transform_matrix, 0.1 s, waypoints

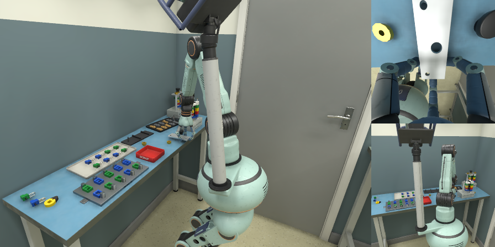R 251 -205 24, -1 0 -100, -53 -85 0, 51, tips 0 -36 146, 31 18 146, -25 14 145. Base. Camera -291 897 597, 41 -84 -36, -89 -45 3
matrix: 0.849 -0.529 -0.013 0.251 -0.529 -0.849 0.003 -0.205 -0.013 0.004 -1.000 0.024; gripper: 0.051; thumb: 0.000 -0.036 0.146; index: 0.031 0.018 0.146; middle: -0.025 0.014 0.145
base: 0.000 0.000 0.000

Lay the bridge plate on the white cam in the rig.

matrix: 0.853 -0.521 0.000 0.252 -0.521 -0.853 -0.001 -0.205 0.001 0.001 -1.000 0.026; gripper: 0.037; thumb: 0.000 -0.019 0.142; index: 0.013 0.002 0.138; middle: -0.013 0.007 0.141
base: 0.000 -0.001 -0.001
